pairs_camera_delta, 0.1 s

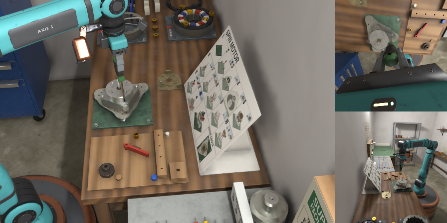R -153 -151 1182, 2 69 73, 36 67 -64, 31. Camera 1801, -1 -69 -73

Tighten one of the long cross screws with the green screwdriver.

position x=-1 y=+4 z=+3 rotation rx=+0.0 ry=+2.6 rz=+2.8 grip=-10
